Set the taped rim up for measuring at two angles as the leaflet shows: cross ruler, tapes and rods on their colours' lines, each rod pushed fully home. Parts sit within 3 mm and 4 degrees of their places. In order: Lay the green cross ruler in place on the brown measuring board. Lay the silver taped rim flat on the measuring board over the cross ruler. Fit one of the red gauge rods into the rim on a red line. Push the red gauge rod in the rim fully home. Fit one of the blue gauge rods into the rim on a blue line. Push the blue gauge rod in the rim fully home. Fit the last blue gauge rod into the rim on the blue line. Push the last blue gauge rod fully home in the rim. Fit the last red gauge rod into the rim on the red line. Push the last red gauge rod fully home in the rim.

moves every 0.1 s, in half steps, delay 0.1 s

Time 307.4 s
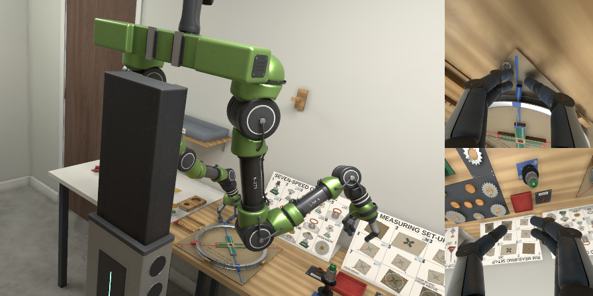C517 R641642520525593528426500568038t500472645i512527647m488527647e545637495 L537718649483599498598517502018t500518645i512483647m488483647e475622594

Lt500500501
hold
Lt500500501
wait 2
L497500495500500498500t500501500
L496502491499498496500
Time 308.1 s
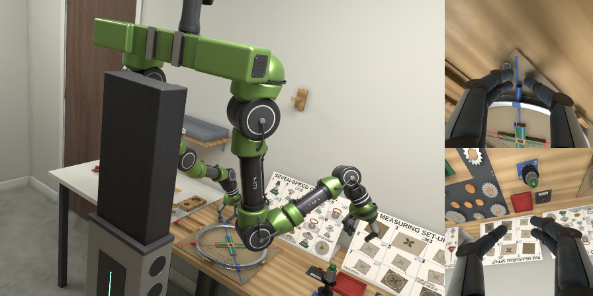C517 R641642520525593528426500568038t500472645i512527647m488527647e545637495 L537718649483599499599517502017t500517646i512483647m488483647e474623593

L497502485500498492500
L496504481501498488500
L497504477502496484500t500502501
L495504474502496484500
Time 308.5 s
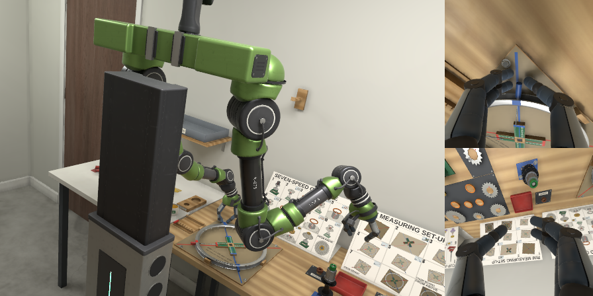C517 R641642520525593528426500567038t500472645i512527647m488527647e545637495 L537719647489599499599511504017t500517645i512483647m488483647e470626589

L495504474502496484500
L497504477503498486500
L498504483500498490500t500502500
L497504487499498494500
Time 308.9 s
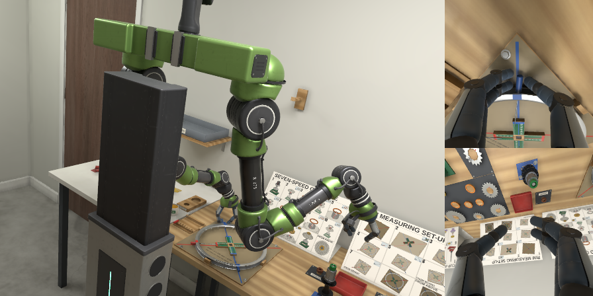C517 R641642520525593528426500568038t500472645i512527647m488527647e545637495 L537719643498600500600502506018t500518645i512483647m488483647e465630584

hold
L497504495500500498500
Lt500502501
L498502498t500498501i500504500m500504500
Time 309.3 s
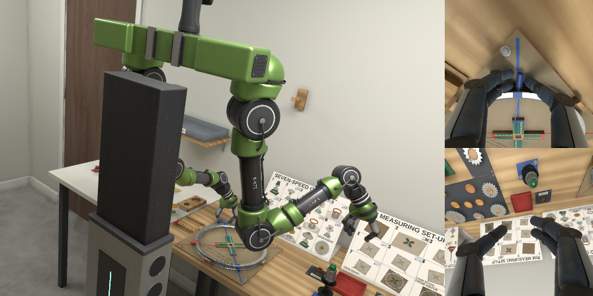C517 R641642520525593528426500568038t500472645i512527647m488527647e545637495 L537719643500600500600500506018t500518645i512483646m488483646e464631583

Lt500496500i500505500m500505500
Lt500495500
Lt500494500i500505500m500505500
Lt500495500i500505500m500505500
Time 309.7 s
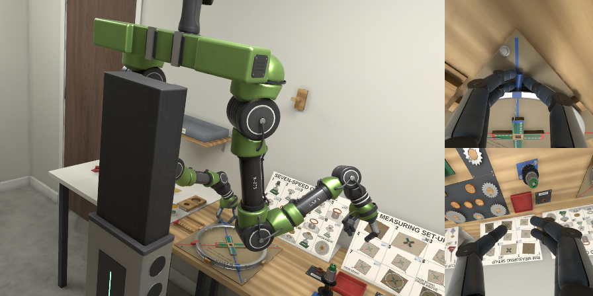C517 R641642520525593528426500568038t500472645i512527647m488527647e545637495 L537719643500600500600500506009t500514646i512489647m488488647e464631583

Lt500495500i500505500m500505500
Lt500498499i500501499m500502499
Lt500494497i500503498m500504498
Lt500491496i500505497m500506497
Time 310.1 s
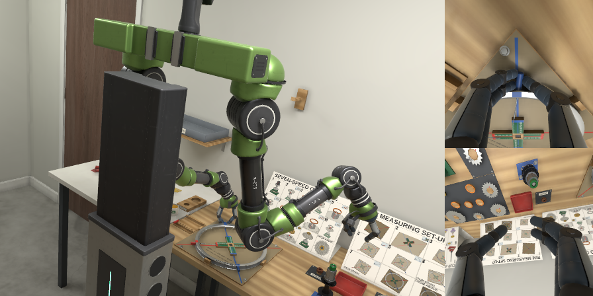C517 R641642520525593528426500568038t500472645i512527647m488527647e545637495 L537719643500600500600500506007t500513645i512489647m488489647e464631583

Lt500490496i500506497
hold
hold
Lt500492497i500506498
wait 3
L496500499502502500500
L496500501502504500500
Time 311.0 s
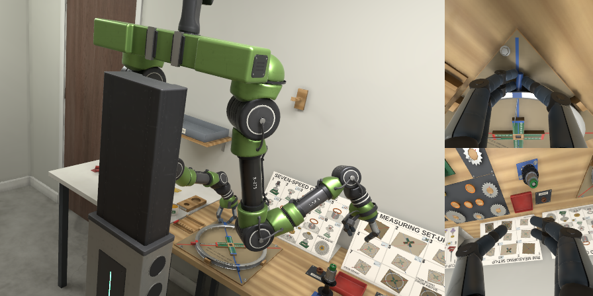C517 R641642520525593528426500568038t500472645i512527647m488527647e545637495 L537719643500600500600500506006t500513645i512490646m488490646e464631583

L497498503504508501500
L499498506502512500500
L502496509502518500500
L507496508502524498500
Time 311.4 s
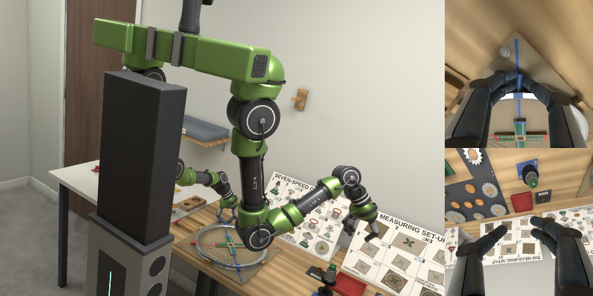C517 R641642520525593528426500568038t500472645i512527647m488527647e545637495 L537719643499600501600501499006t500513645i512489646m488490646e465630584

L508496508502528498500
L509498504500530500500
L509498506500528500500
L507498504500522500500
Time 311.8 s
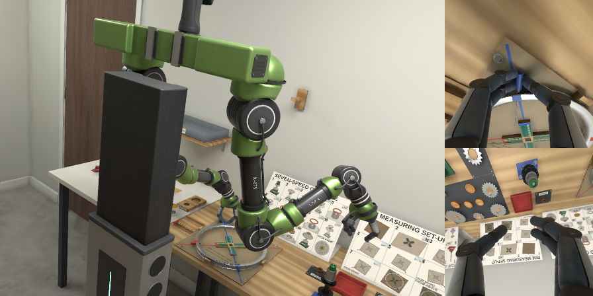C517 R641642520525593528426500568038t500472645i512527647m488527647e545637495 L539719645500600502599501484006t500513645i512490646m488490646e468628588

L503498503500516500500
L500498500500510500500
hold
hold
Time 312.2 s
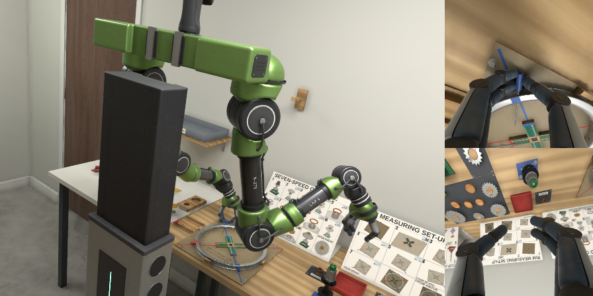C517 R641642520525593528426500568038t500472645i512527647m488527647e545637495 L540719645500600502597501475006t500513645i512489646m488490646e469626590

hold
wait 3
L496500499498496500500
L497500497496492499500
L493500496494486501500
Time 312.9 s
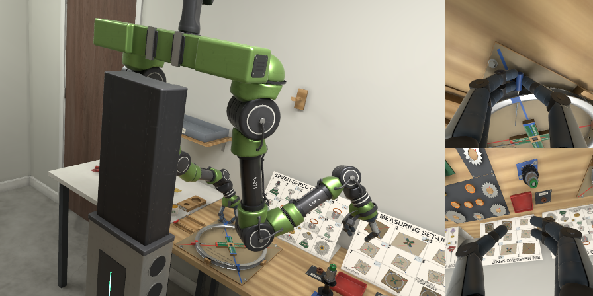C517 R641642520525593528426500568038t500472645i512527647m488527647e545637495 L539719645500600501597500477006t500513645i512490646m488490646e469626590

L491498494494482501500
L489498493496478499500
L490498492498474500500
L488498491500474500500
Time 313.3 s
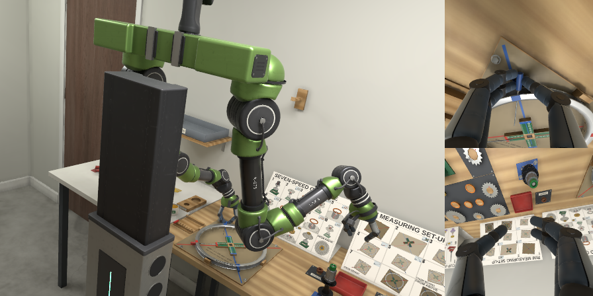C517 R641642520525593528426500568038t500472645i512527647m488527647e545637495 L538719644500600498599500489006t500513645i512490646m488489646e467628588

L490498492500474500500
L489498493500478500500
L493500494500482500500t500494498i500505498m500505498
L495500497500488500500t500498499i500502499m500502499
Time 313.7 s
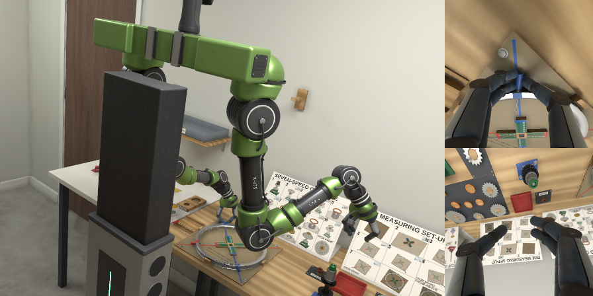C517 R641642520525593528426500568038t500472645i512527647m488527647e545637495 L537719643500600498600500503006t500513645i512490646m488489646e465630585

Lt500501500i500499500m500499500
L496498501502498502500t500502500i500498500m500498500
L497498505501500504500t500503500i500496500m500497500
L497498514500500510500t500504500i500496500m500496500
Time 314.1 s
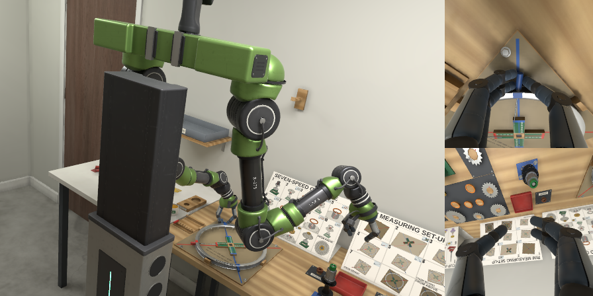C517 R641642520525593528426500568038t500472645i512527647m488527647e545637495 L536719643498600498600502505011t500515645i512487646m488487647e465630584

L498498520499500514500
L498498526498500518500
L498498528500500520500t500502500
L499496524498500518500
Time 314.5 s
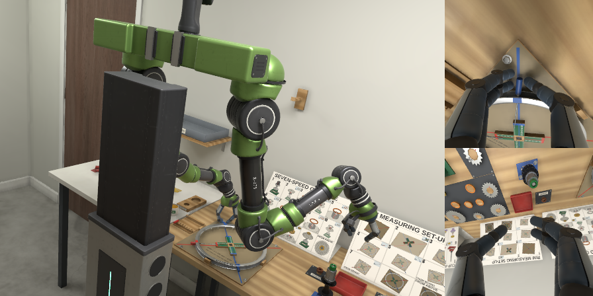C517 R641642520525593528426500568038t500472645i512527647m488527647e545637495 L536719648488599498599512505016t500517645i512485647m488484647e470626590

L496496518499500514500
hold
L497498503501500504500
hold
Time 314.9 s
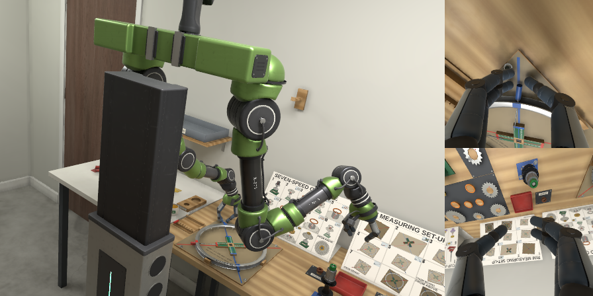C517 R641642520525593528426500568038t500472645i512527647m488527647e545637495 L536718650483599497598517505017t500518645i512485647m488484647e474623594

Lt500501501
hold
hold
R498498500
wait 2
L497500495501500496500
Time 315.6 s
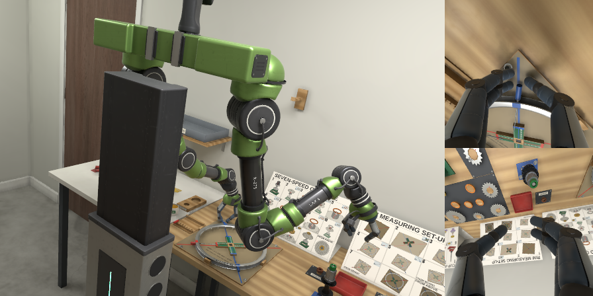C517 R641642520525593528426500568038t500472645i512527647m488527647e545637495 L536718650483598498598517505016t500518645i512485647m488484647e474622594

L496502491502500492500
L496504483501500488500
L497504477502498484500t500502500
L496506470502498482500
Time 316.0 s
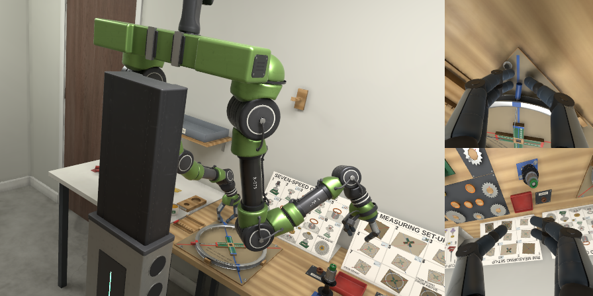C517 R641642520525593528426500568038t500472645i512527647m488527647e545637495 L536718648489599498599511506016t500518645i512485647m488484647e470626590

L496506470502498482500
L497504475502500484500
L498504481503500488500t500498501i500504500m500505500
L498504489502500492500t500497501i500505500
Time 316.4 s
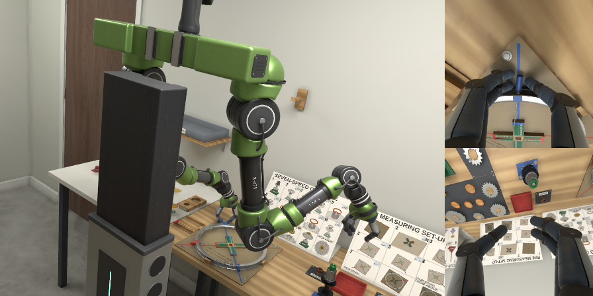C517 R641642520525593528426500568038t500472645i512527647m488527647e545637495 L536719644498600500600502507016t500518645i512485647m488485647e465630584

Lm500505500
Lt500495500i500505500m500505500
L497504497t500495500i500505500m500505500
Lt500495500i500505500m500505500
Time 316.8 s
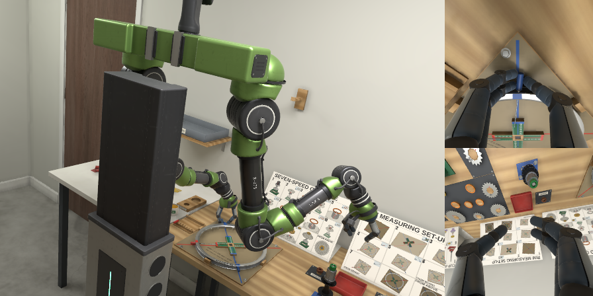C517 R641642520525593528426500568038t500472645i512527647m488527647e545637495 L537719643500600500600500507008t500515646i512491647m488490647e464631583

Lt500498499i500501499m500502499
Lt500495498i500503498m500504498
Lt500492496i500505497m500506497
Lt500491496i500506497m500507497
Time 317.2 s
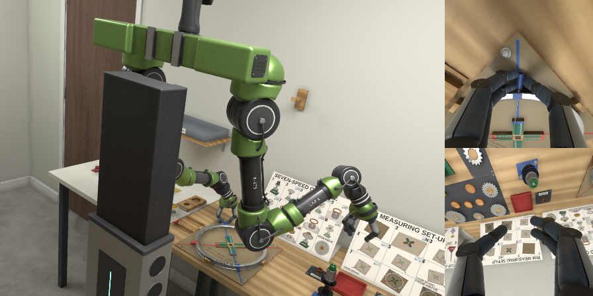C517 R641642520525593528426500568038t500472645i512527647m488527647e545637495 L537719643500600500600500507006t500514645i512491646m488491647e464631583

hold
L497502497i500506498
L496500499500502500500
L498498500502506500500
L500498502502510500500
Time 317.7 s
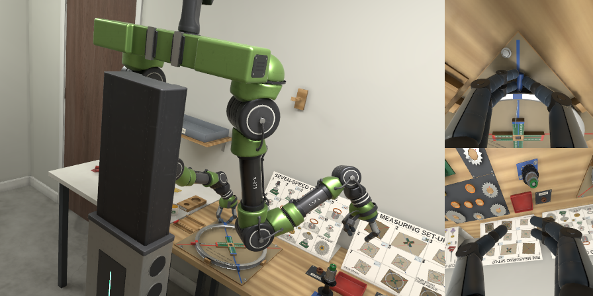C517 R641642520525593528426500568038t500472645i512527647m488527647e545637495 L536719643500600500600500506005t500514645i512491646m488491646e464631583

L503496505504516501500
L505496505502522500500
L507496506502526498500
L509498506500528498500
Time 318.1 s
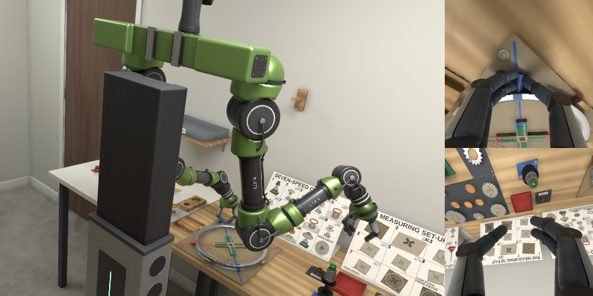C517 R641642520525593528426500568038t500472645i512527647m488527647e545637495 L537719644500600502600500496006t500514645i512491647m488491646e465630585

L507498504500528500500
L507496506500526500500
L505498503500520500500
L503498503500514500500
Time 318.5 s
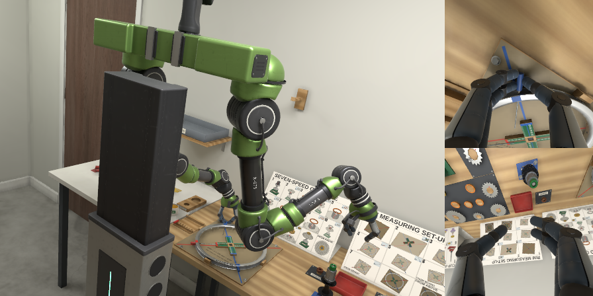C517 R641642520525593528426500568038t500472645i512527647m488527647e545637495 L539719645500600502598500480006t500514645i512491647m488491646e468627589

L502498500500508500500
hold
L498498498
hold
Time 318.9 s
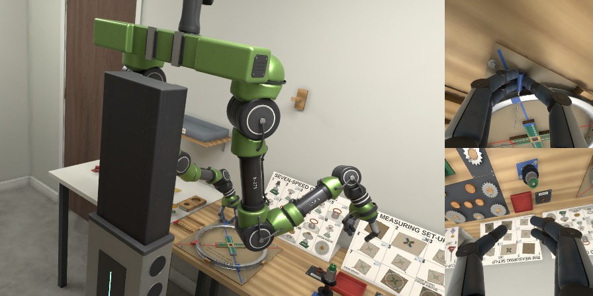C517 R641642520525593528426500568038t500472645i512527647m488527647e545637495 L540719645500600502597500475006t500514645i512491647m488491646e469626590

hold
hold
L498498500
hold
Li500507497
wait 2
L497498497
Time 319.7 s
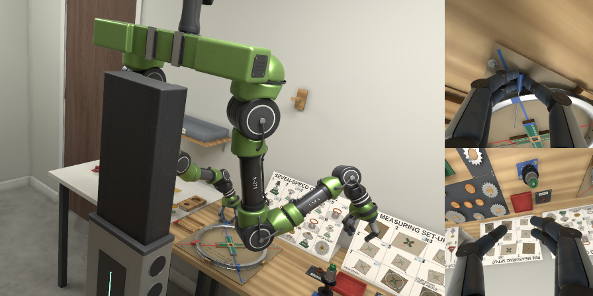C517 R641642520525593528426500568038t500472645i512527647m488527647e545637495 L540719645500600502597500475005t500514645i512491646m488491646e469626590

L497498495
L495498493502498498500
L494498490
L492500488
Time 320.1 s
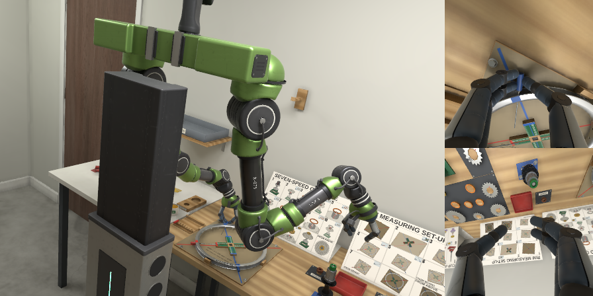C517 R641642520525593528426500568038t500472645i512527647m488527647e545637495 L539719644501600503597500476005t500514645i512491646m488491646e468627589

L493500486502498500500
L494498488
L496498491502498500500
L495498493
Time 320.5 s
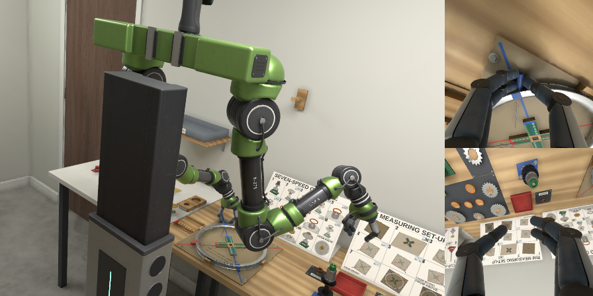C517 R641642520525593528426500568038t500472645i512527647m488527647e545637495 L539719643501600504597500477005t500514645i512491646m488491646e466629586

L497500493500496498500
L497498495500492498500
L497500495500488500500
L495498495500484500500
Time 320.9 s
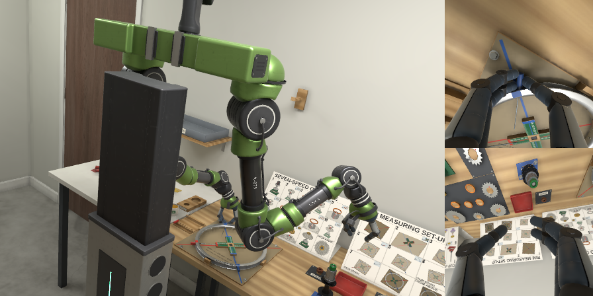C517 R641642520525593528426500568038t500472645i512527647m488527647e545637495 L538719642501600504598500482005t500514645i512491646m488491646e465630585

L495498497500482500500t500495499i500505498m500504498
L492498498500482500500
L492500498500484500500t500494498i500506498m500505498
L492498498500484500500m500506498
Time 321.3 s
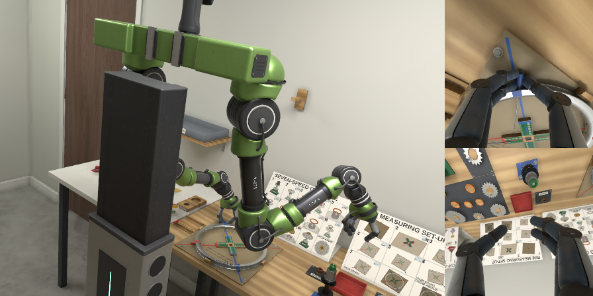C517 R641642520525593528426500568038t500472645i512527647m488527647e545637495 L537719642500600504600500492005t500514645i512492646m488491646e464631583

L492498498500484500500t500492497i500506498m500507498
L492498498500486500500
L492500498500488500500t500495498i500504498m500505498
L493502496500492500500t500499500i500501500m500501499
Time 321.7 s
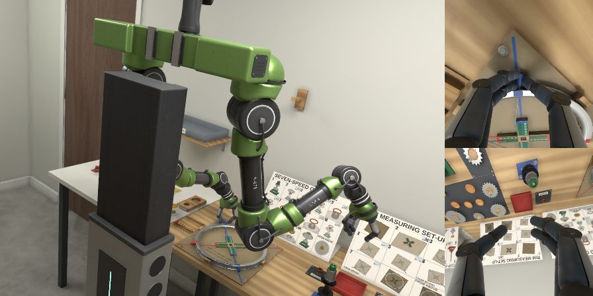C517 R641642520525593528426500568038t500472645i512527647m488527647e545637495 L537718642500600504600500500003t500513645i512494646m488491647e463632581

L495502497500494500500t500502500i500498500m500499500
L494502499500498502500t500503500i500496500m500497500
L495500503499498504500t500504500i500495500m500496500
L497500512500500510500t500504500i500494500m500494500
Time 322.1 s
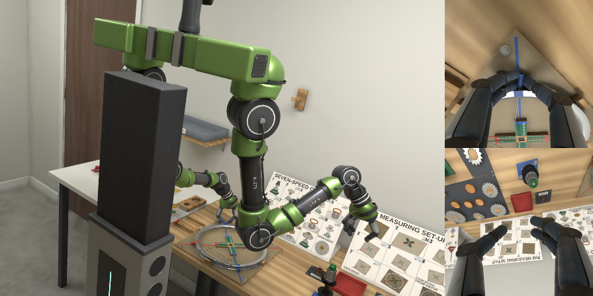C517 R641642520525593528426500568038t500472645i512527647m488527647e545637495 L536719642499600504600501502010t500517645i512490646m488489646e463632581

L500496520501500515500t500503500
L500496527500500518500t500501500i500496501m500495500
L500496527500500520500t500499500i500496501m500497500
L499496524500500518500
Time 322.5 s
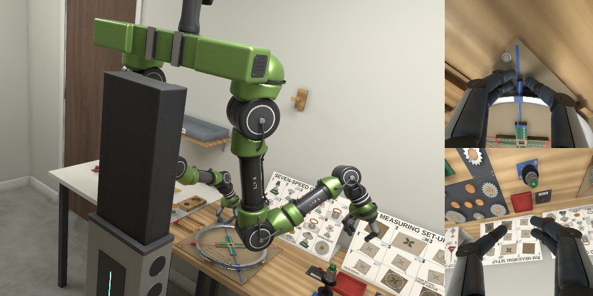C517 R641642520525593528426500568038t500472645i512527647m488527647e545637495 L536718646489599504599511502016t500518645i512486646m488484646e468628586

L498496518499500514500
L498498510500498508500
L497498503
hold
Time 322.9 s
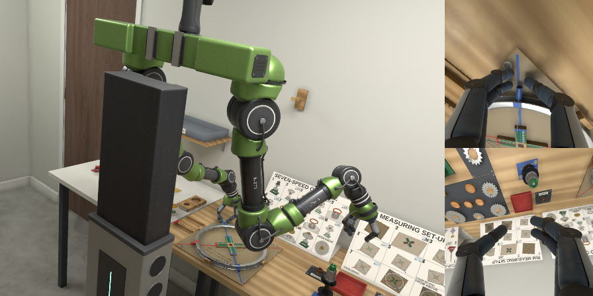C517 R641642520525593528426500568038t500472645i512527647m488527647e545637495 L536718649483598504598517503017t500517645i512484647m488483647e472625590

hold
Lt500501501
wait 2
L494500499498496500500t500501500
L489500495496492499500
L483500494496486501500
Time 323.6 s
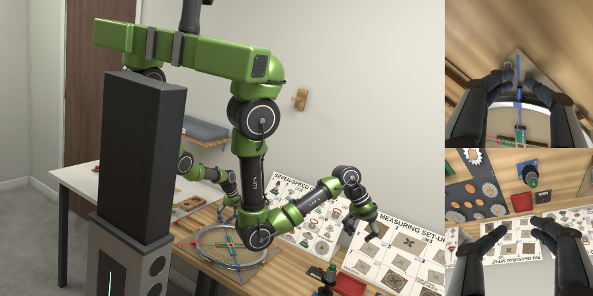C517 R641642520525593528426500568038t500472645i512527647m488527647e545637495 L536718648483598503598517505017t500518645i512484647m488483647e472625590

L479498491494484501500
L480498489496484501500
L484498488496486499500
L490498490498490500500
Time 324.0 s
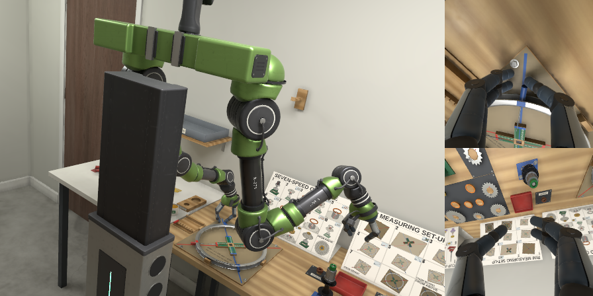C517 R641642520525593528426500568038t500472645i512527647m488527647e545637495 L533718647482598498598518513017t500518645i512484647m488483647e469627588

L494500490
L497500493i500499500
L499500494
hold
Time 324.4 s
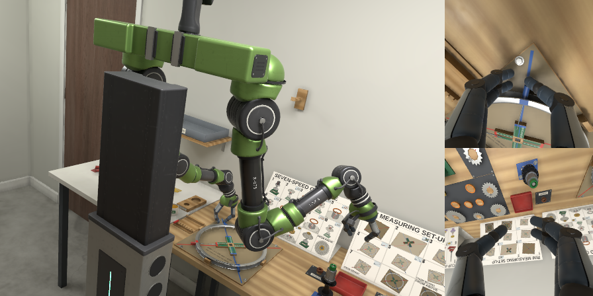C517 R641642520525593528426500568038t500472645i512527647m488527647e545637495 L532718646483598498597518515017t500518645i512483647m488483647e469628587

L501502496
L503502497
L507502495
hold
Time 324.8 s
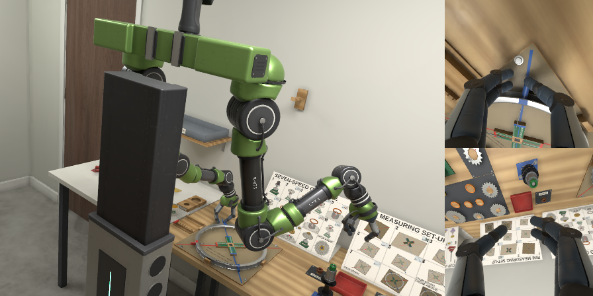C517 R641642520525593528426500568038t500472645i512527647m488527647e545637495 L533718646483598498597518515016t500517645i512483647m488483647e469627587

L505500497t500502501
L501500496
Lt500503501
L495500495
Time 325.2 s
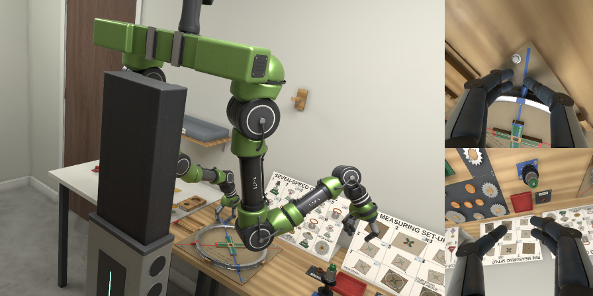C517 R641642520525593528426500568038t500472645i512527647m488527647e545637495 L534718645483598497597518515016t500516645i512483647m488483647e470627587

L491502494t500503501
L487502493t500503502
L487502495
L487502495t500502501
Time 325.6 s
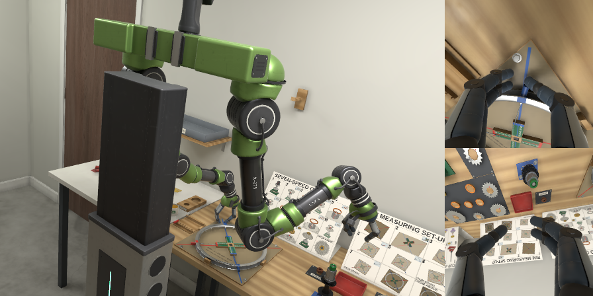C517 R641642520525593528426500568038t500472645i512527647m488527647e545637495 L533718645483599498597517515019t500519646i512483647m488483647e468628586

L486502497
L488502499
L492500500t500499500
L494498501
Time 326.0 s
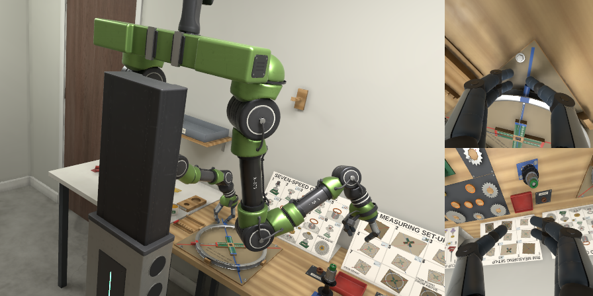C517 R641642520525593528426500568038t500472645i512527647m488527647e545637495 L532718645483599498597517515020t500520646i512483647m488483647e468629586

hold
L496496499t500499499
L498496498t500499499
L499496496
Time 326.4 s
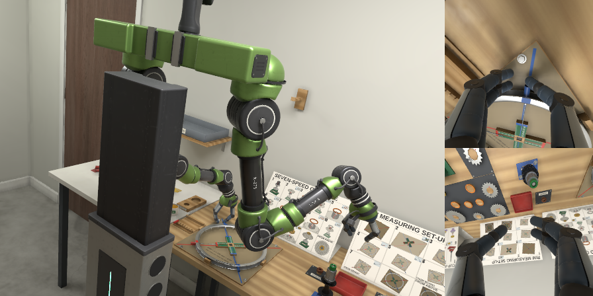C517 R641642520525593528426500568038t500472645i512527647m488527647e545637495 L532718645483598497597518515019t500519646i512483647m488483647e467629586

L499498494
hold
hold
hold
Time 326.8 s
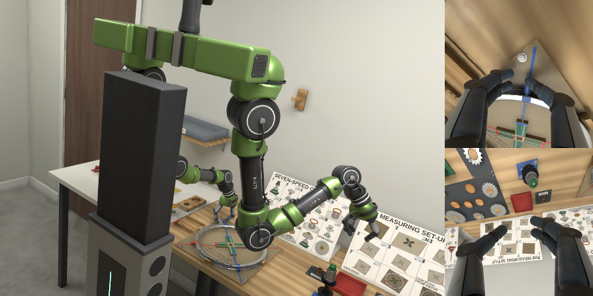C517 R641642520525593528426500568038t500472645i512527647m488527647e545637495 L532718644483598497597518515018t500518645i512483647m488483647e467629585

L498500500
L498500502
L497498505t500499500
L496494507
L502486509
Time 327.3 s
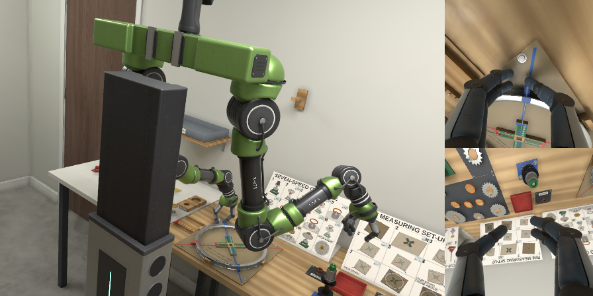C517 R641642520525593528426500568038t500472645i512527647m488527647e545637495 L532718645483598497597518515018t500518645i512483647m488483647e468629586

L507480508
L515474505t500501500
L518472502
L520474502
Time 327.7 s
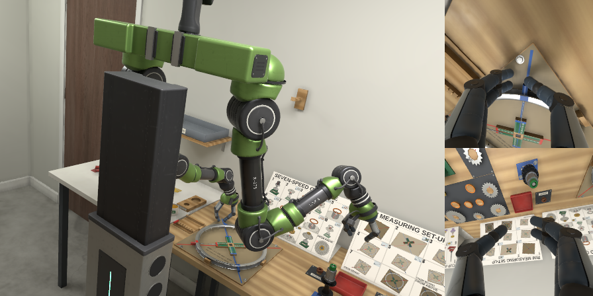C517 R641642520525593528426500568038t500472645i512527647m488527647e545637495 L533715646483598497597518515018t500518645i512483647m488483647e469628587

L518478500
hold
hold
hold
